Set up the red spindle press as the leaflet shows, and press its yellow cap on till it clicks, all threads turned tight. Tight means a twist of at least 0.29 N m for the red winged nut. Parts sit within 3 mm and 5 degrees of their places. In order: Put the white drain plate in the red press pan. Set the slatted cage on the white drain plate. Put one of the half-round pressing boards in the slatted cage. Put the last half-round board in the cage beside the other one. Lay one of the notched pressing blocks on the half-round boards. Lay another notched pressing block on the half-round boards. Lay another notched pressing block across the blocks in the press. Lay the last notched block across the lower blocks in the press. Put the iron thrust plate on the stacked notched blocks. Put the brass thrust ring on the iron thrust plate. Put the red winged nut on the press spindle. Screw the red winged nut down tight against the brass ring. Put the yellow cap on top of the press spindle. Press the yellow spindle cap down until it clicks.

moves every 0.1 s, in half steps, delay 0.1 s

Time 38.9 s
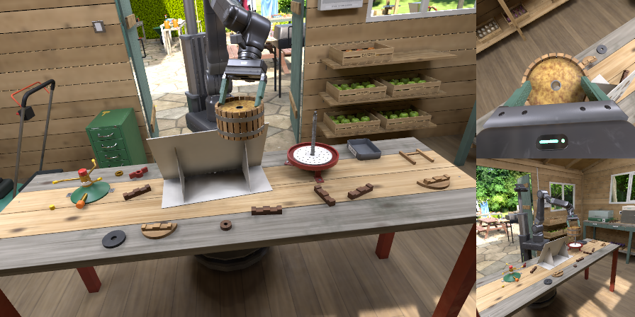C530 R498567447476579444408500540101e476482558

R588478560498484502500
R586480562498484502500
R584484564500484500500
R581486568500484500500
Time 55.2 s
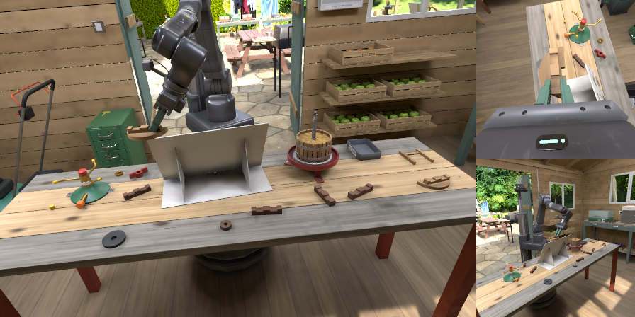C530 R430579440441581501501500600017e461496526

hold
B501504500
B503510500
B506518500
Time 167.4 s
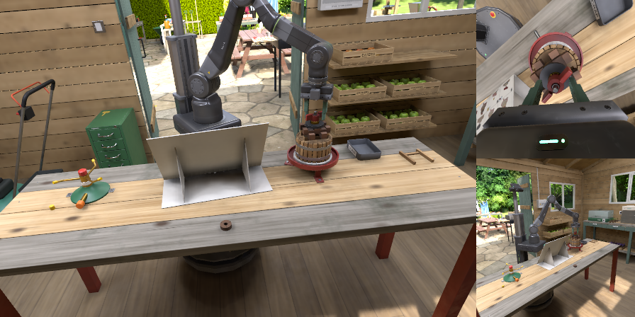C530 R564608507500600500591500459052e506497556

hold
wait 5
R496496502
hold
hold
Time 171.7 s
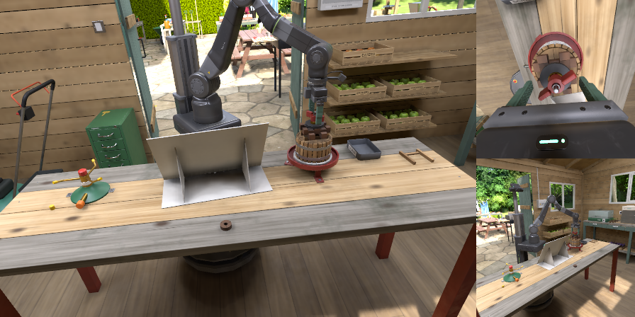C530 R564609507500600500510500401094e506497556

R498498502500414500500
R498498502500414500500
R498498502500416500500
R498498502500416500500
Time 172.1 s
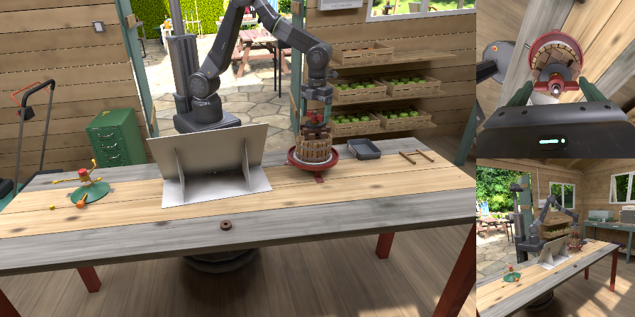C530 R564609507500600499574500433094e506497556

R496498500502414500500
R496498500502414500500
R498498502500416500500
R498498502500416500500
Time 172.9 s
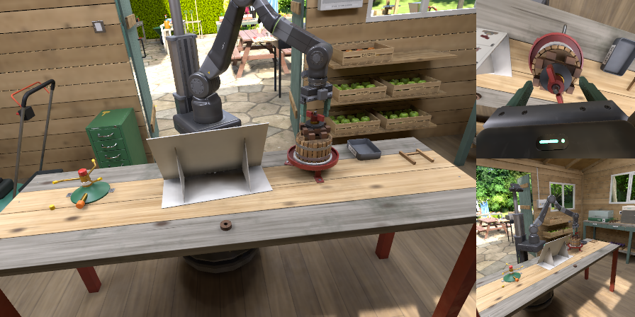C530 R564609507500600500584500555094e506497556

R498498500500418500500
R498498500500430500500
R498498502500446500460
R498498502500470500460
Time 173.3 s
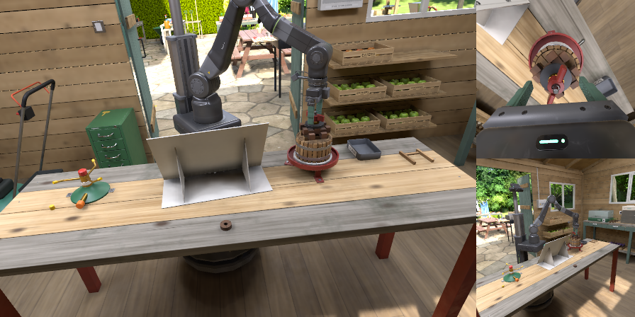C530 R564609507500600500540500591094e506497556

R496498502500490500460
hold
R498498500500502500462
R498498500
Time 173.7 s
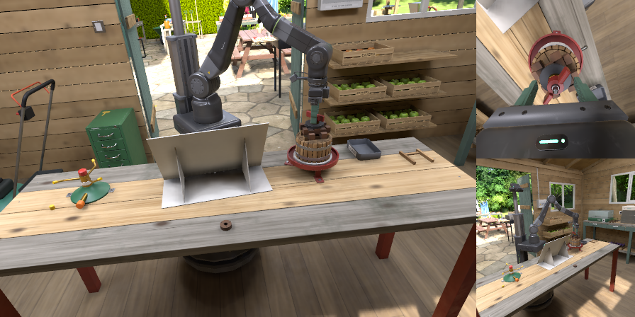C530 R564609507500600500532500595062e506497556

R498498502500500500460
R496498502500500498460
R496498502500500498490
R496498502500500500490
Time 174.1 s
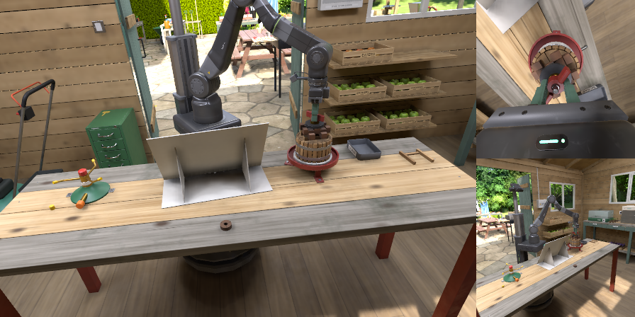C530 R564609507500600500533500594031e506497556

R496498502500504500490
R496498502500522500500
R496498502500546500500
R496498502500564500500
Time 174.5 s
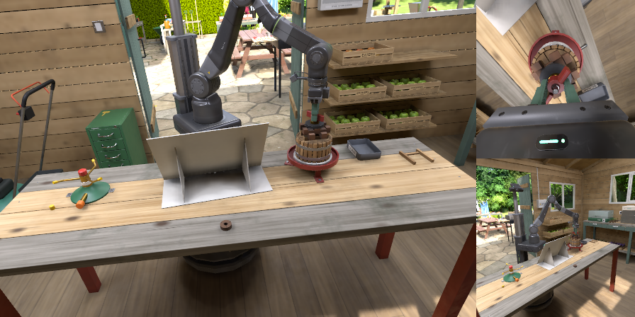C530 R564609507500600500543500590031e506497556

R498498500500574500500
R498498500498578500500
R498498500498578500500
R496498500498580500500
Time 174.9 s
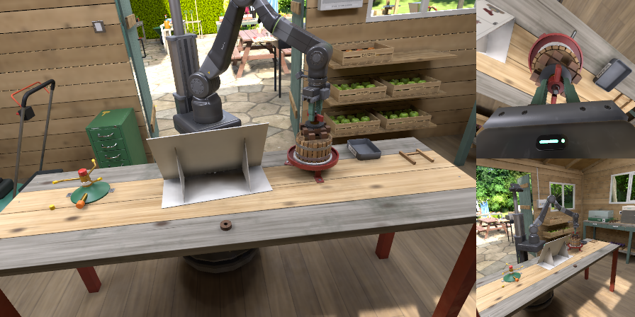C530 R564609507500600500584500554032e506497556

R496498500500578500500
R496498500500564500500
R496498500500550500500
R496498500500530500500
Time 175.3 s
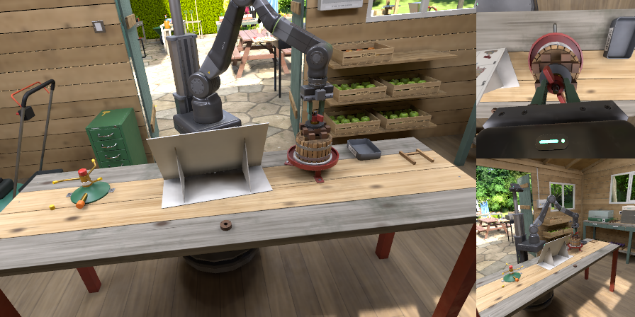C530 R565609507500600500600500506032e506497556

hold
hold
R496498500498502500514
hold
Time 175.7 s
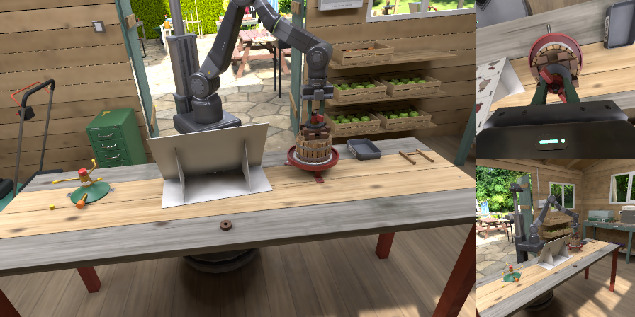C530 R565609507500600500600500497031e506497556

hold
hold
hold
R496498502
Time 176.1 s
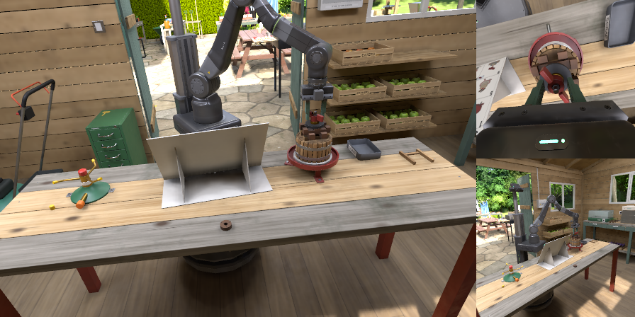C530 R564609507500600499600500496045e506497556

hold
hold
R498480502
R498460500
R496440494502498500500
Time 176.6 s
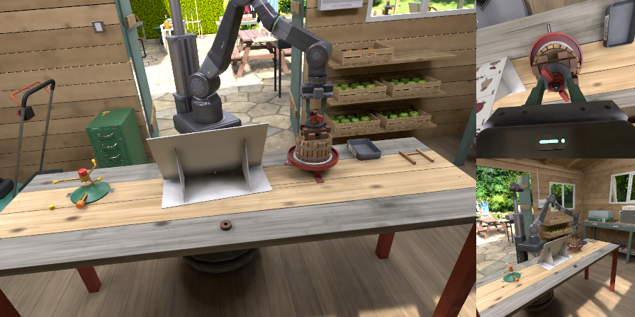C530 R564605507500600499600500496045e504495557

R493426481
R477416458504494502500
R459414437508490505500
R435426431508488505500
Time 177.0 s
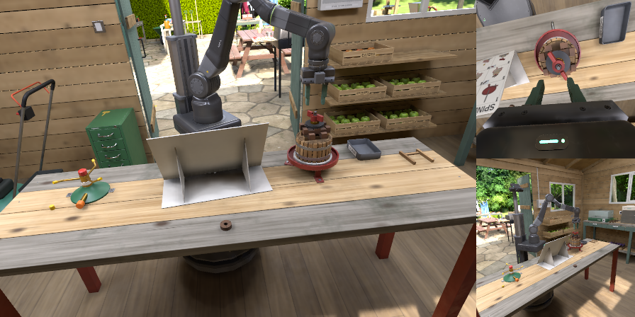C530 R560587498498600503600502501045e498493555

R413442435508488505500
R398456442508488505500
R392466448506488502500
R385478451506490502500
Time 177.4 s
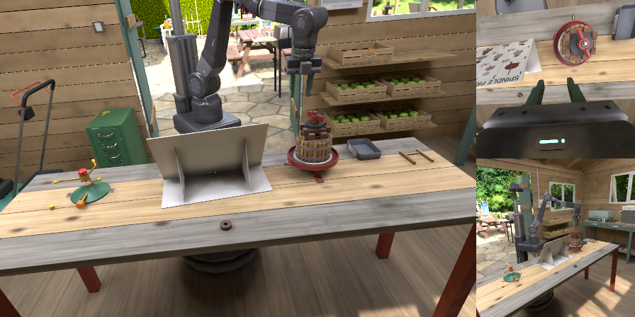C530 R539577485495600508599504511045e488490551

R381484455506490504500
R381490459508488507500
R380494463508488505500
R378498465506488504500
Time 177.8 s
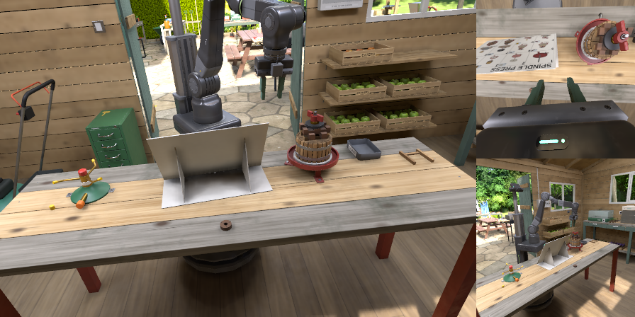C530 R516575476492599513598505518045e481488548

R376500467506488504478
R378506471508488505500
R378508471508490505500
R378510473506490506500
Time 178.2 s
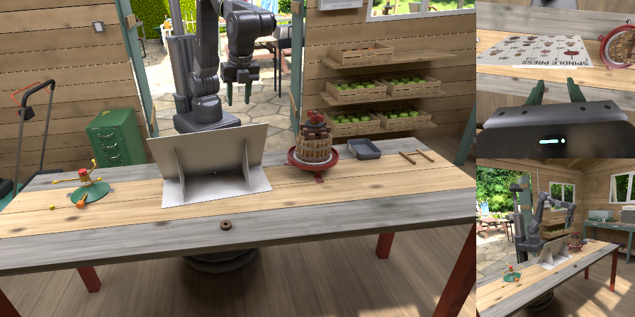C530 R485576468488598518596506528031e471488542

R378512475506488506500
R378514475506488504500
R377516477506488504500
R377518479508488505500
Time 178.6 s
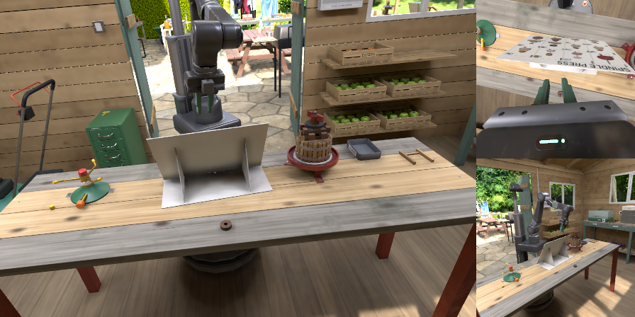C530 R458579462484596522593507537023e463490536

R379520479508488505500
R379522479506488506500
R379524483506488506500
R379526485506488504500
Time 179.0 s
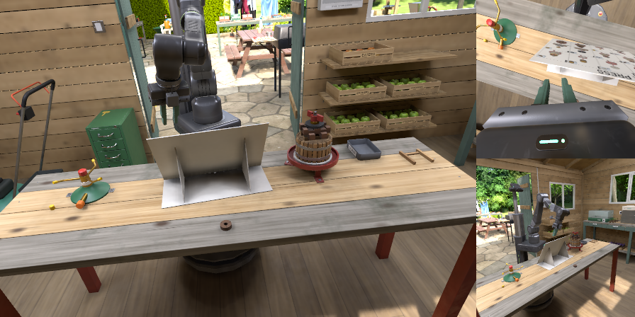C530 R431584457479594526589508546023e455494527

R379526485506488504500
R379528485506488504500
R379530487506488506500
R380532489506488506500
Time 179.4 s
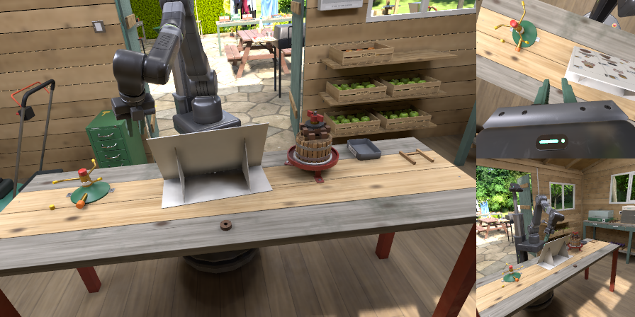C530 R403590453474592528584507554023e444501518

R382532489506488504500
R382536491508488505500
R382538493508488507500
R382540493506488506500
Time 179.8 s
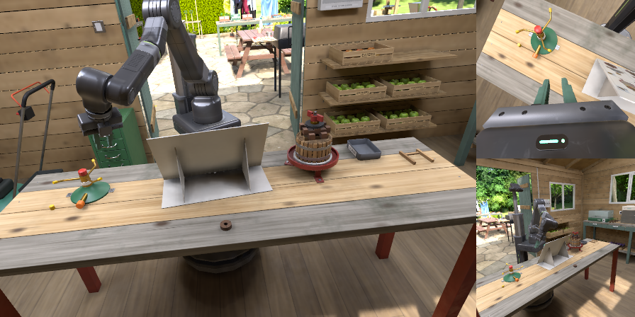C530 R377599451468590531579506562023e432510509

R382542495506488504500
R384546499506488504500
R386548501506488504500
R387550503506488504500
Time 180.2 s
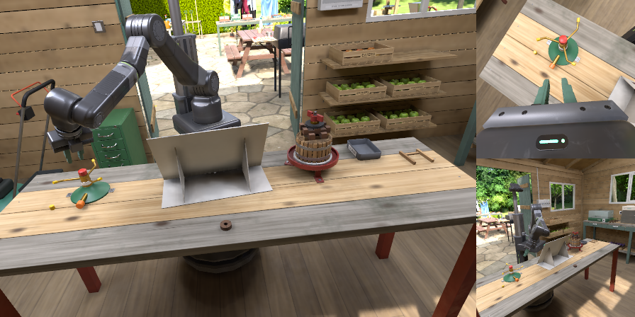C530 R354607450464587533573505568023e421519504

R389556506506488506500
R393560510506488506500
R397564514506488504500
R402570521506488504500
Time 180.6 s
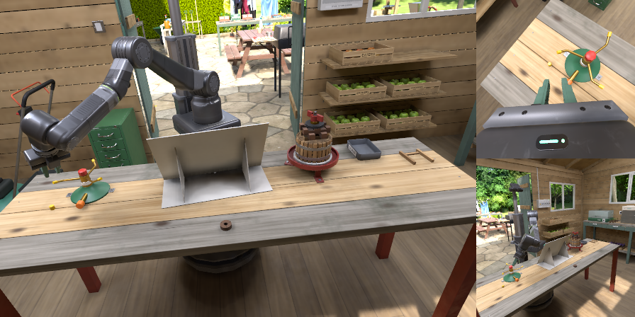C530 R326622453458584534566503575023e404539499

R410576527506488506500
R425578532506488506500
R443576536506490504500
R465566535504492502500
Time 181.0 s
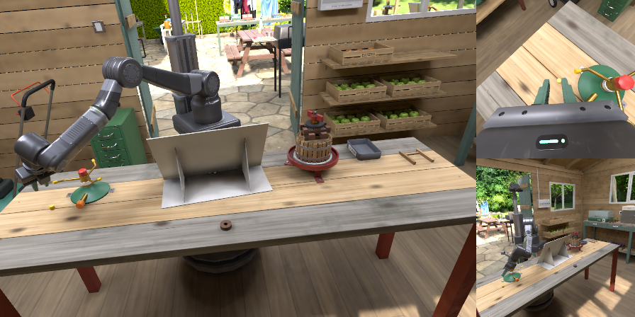C530 R310637459453581535560501580023e395549499

R482552531502494502500
R493526519
R500508506500498502500
R502498500
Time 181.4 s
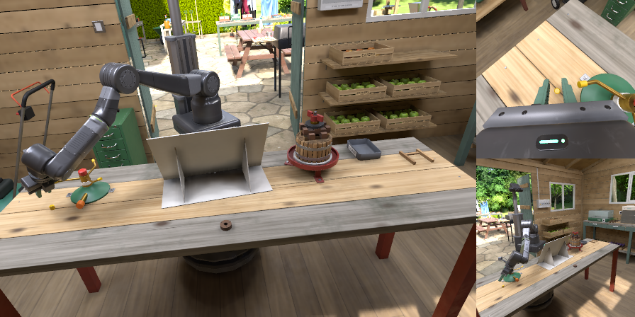C530 R306647464451580534557500582023e391554500

hold
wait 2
R504498502
R506498502
hold
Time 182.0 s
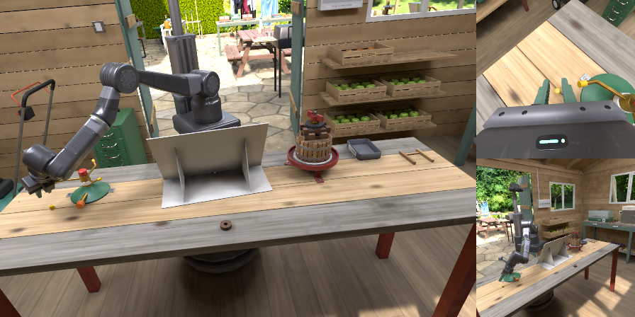C530 R306647464451580534557500582023e391554500

hold
hold
R504520500
R506542498
R506548496
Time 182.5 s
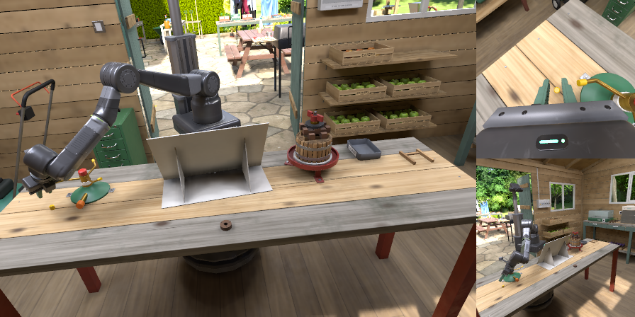C530 R307650464451580534557500582023e391557499

R504542498500500500500
R502536500
R502528502
R502520502
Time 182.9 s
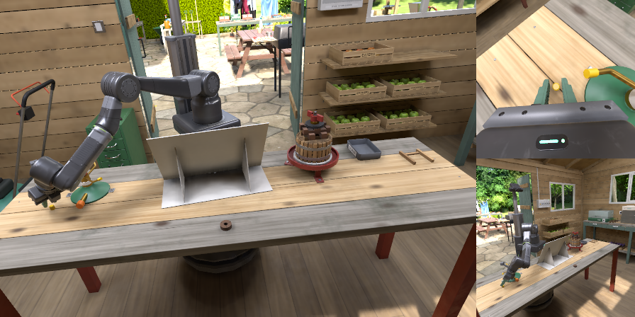C530 R307659463451580534557500582023e390563498

R500510502
R500502502
hold
R502498502500500500476
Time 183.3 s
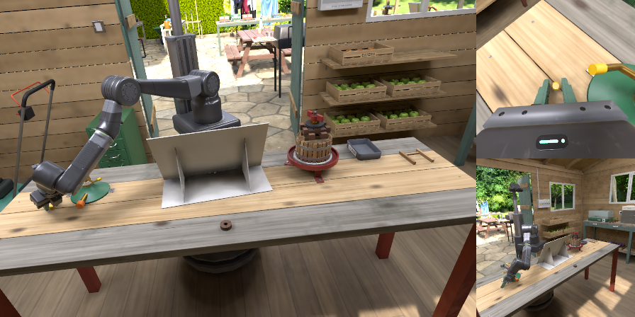C530 R307661463451580534557500582023e390565498

hold
hold
hold
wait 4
R502480502
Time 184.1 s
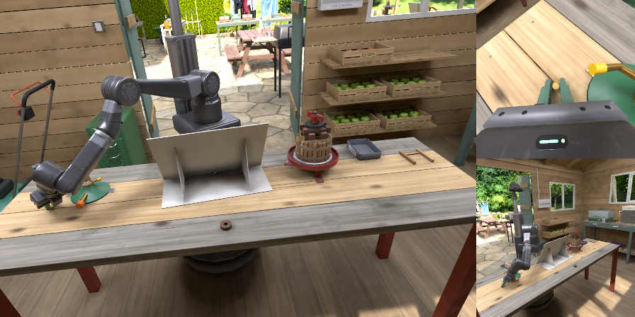C530 R307661463451580534557500582016e390565497

R508460499
R541442485
R576434472
R595428463
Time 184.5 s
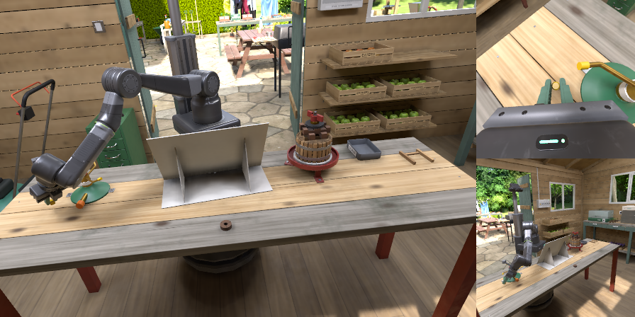C530 R316650459450580534557500582016e396553497

R599430463
R601434466
R603436468
R605436470
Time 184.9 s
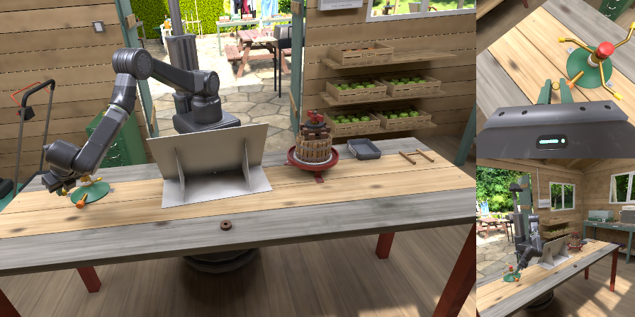C530 R338636451450580534557500582016e411539495

R606438472
R606440474
R608442476
R610442478
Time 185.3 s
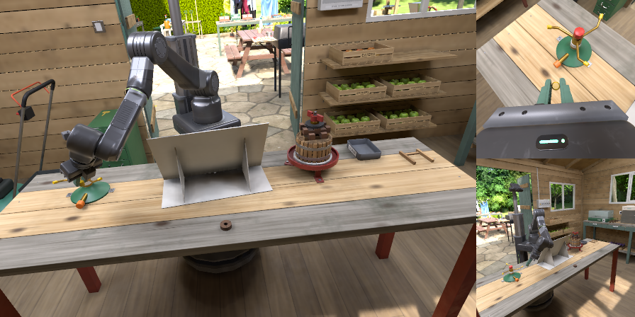C530 R362622445450580534557500582016e426529496

R612446482
R611448486500498498500
R613448489500492498500
R613450491500480500500
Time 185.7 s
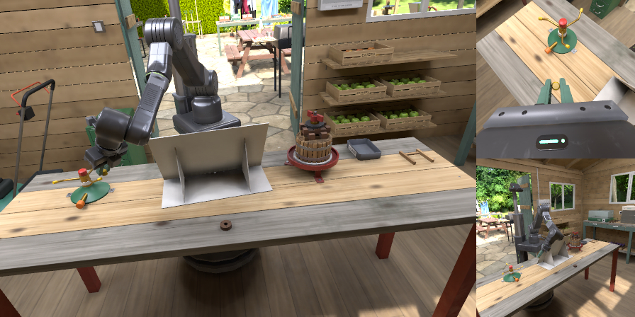C530 R387611441450580533555500584016e441520499

R613452493500468500500
R613452495500464500500
R614454499500462500500
R616458503500462498500
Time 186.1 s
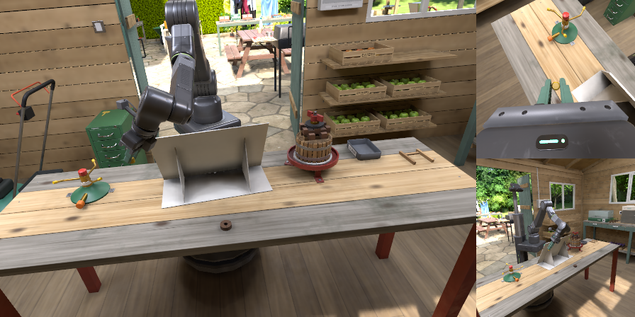C530 R409602439443580521534500594016e452512505

R616460505500462498500
R616460509500462500500
R617462513500460500500
R619466519500460500500
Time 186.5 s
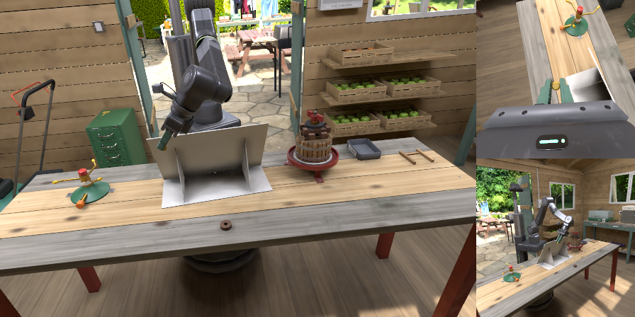C530 R439592441440580501500500600016e468500520

R619468523500460498500
R618470527500460498500
R616472531500460498500
R616474535500458500500
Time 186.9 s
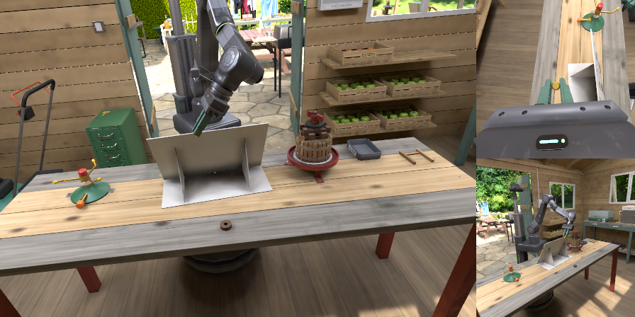C530 R465586446443580482470500595016e476494533

R615476539500458500500
R615480545500458498500
R615484549500456498500
R612488555500456498500
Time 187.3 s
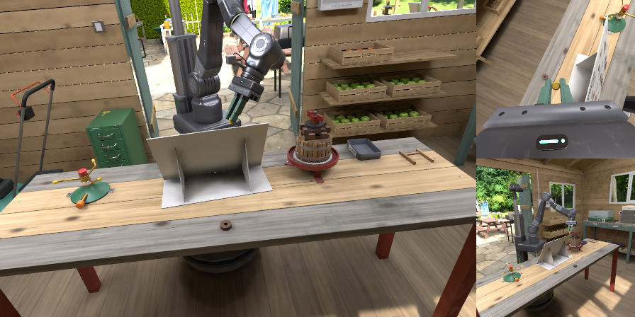C530 R491581455452580464440500580016e481489546

R612492559500456498500
R610494562500456500500
R607498566500456500500
R605504570500456498500
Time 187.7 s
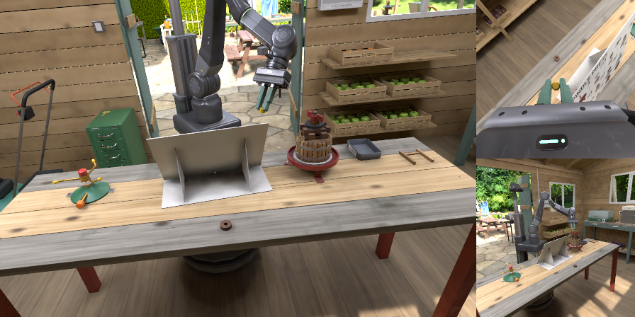C530 R516580469466580450417500555016e484486557

R603508572500456498500
R601514576500454498500
R598518578502454498500
R594526579502456500500
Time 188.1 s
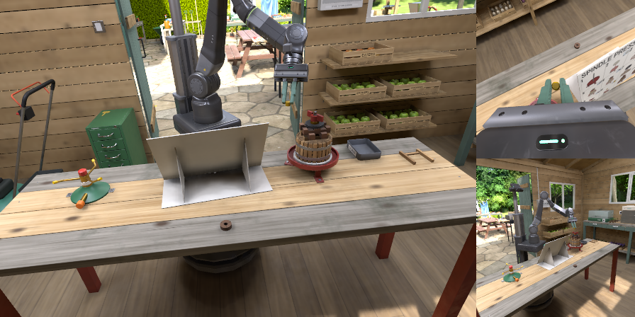C530 R537583484483580442404500527016e486485564

R590532581500456500500
R584536577500458498500
R573536570502464498500
R558534555502470498500
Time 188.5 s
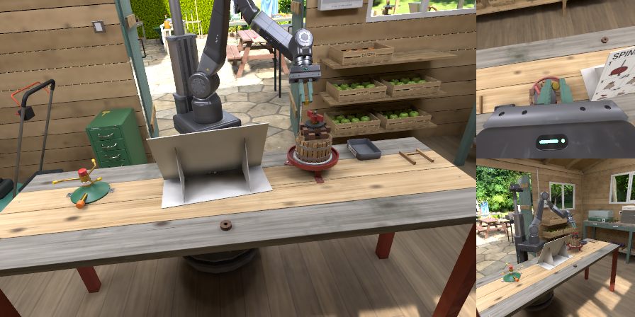C530 R556589501503580440400500496016e491486569

R543528541500476500500
R522516522500488500500
hold
hold
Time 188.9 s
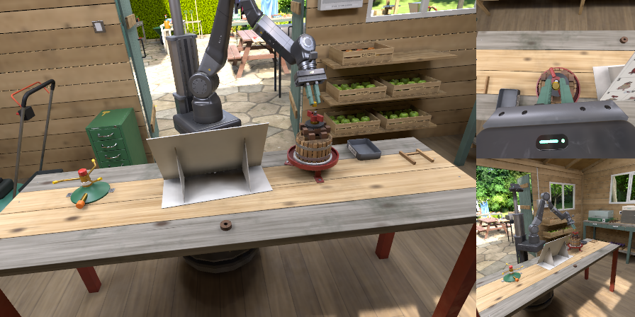C530 R565595509511580441402500482016e495488572

hold
R498498500
hold
R496500500
hold
R496498500
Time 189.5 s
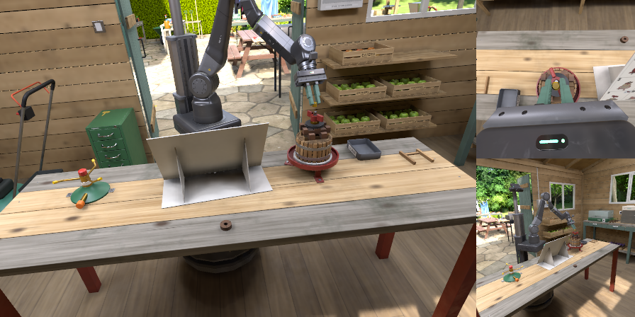C530 R564595509511580441402500482016e495488571

R496498500
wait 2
R499506488
R502514476
R501514482
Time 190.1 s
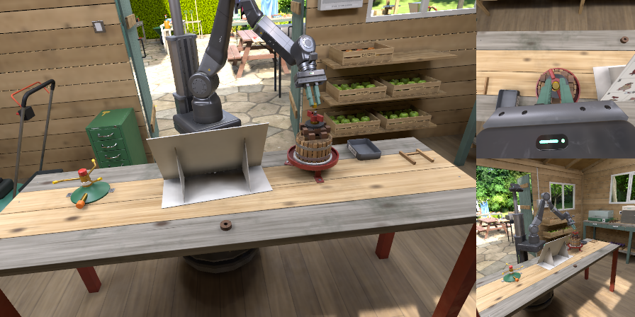C530 R565596506511580441402500482016e497489570

R500510494
R498510502
R496512502
R498512500
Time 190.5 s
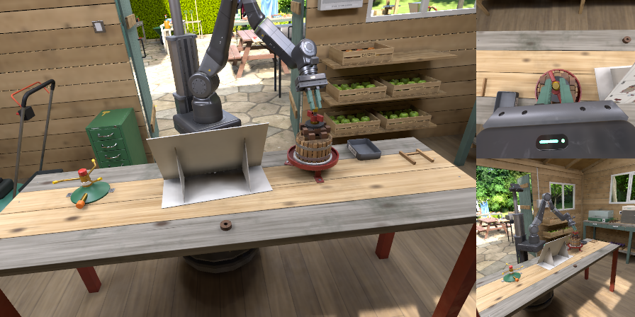C530 R565599505511580441402500482016e499490569

R498508500502500498510
R498504500500500498508
hold
hold
